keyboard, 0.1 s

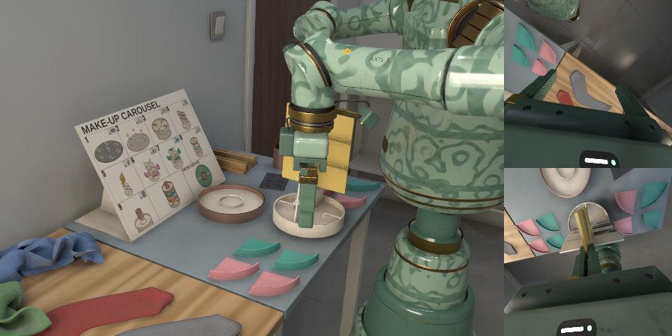R 154 360 1183, -2 100 1, 50 0 86, 3. L 95 358 709, 1 100 1, -10 1 -99, 110. Base. Camera 1440, 1 40 92, 100 -3 0

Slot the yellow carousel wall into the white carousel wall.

R> f14 x3
